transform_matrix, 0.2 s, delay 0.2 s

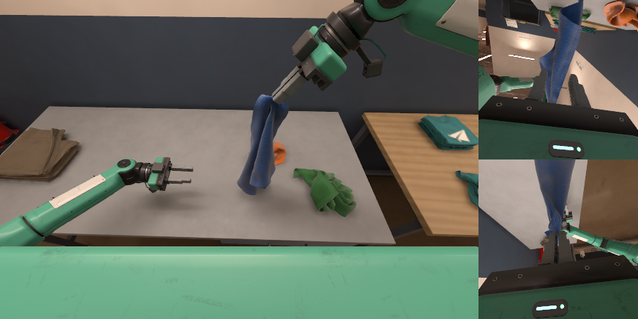R 464 -86 1304, 0 57 -82, -100 0 0, 4. L 453 180 989, -1 -100 -8, 100 -1 -1, 36. Base. Head 0 54. Camera 128 1 1539, 58 0 -81, 0 -100 0
right matrix: -0.003 -1.000 0.000 0.464 -0.825 0.003 0.566 -0.086 -0.566 0.002 -0.825 1.304; gripper: 0.004
left matrix: -0.009 1.000 -0.009 0.453 0.080 -0.008 -0.997 0.180 -0.997 -0.010 -0.080 0.989; gripper: 0.036
base: 0.000 0.000 0.000
head: 0.000 0.948

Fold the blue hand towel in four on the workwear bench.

right matrix: -0.003 -1.000 0.000 0.464 -0.824 0.002 0.566 -0.086 -0.566 0.002 -0.824 1.304; gripper: 0.006
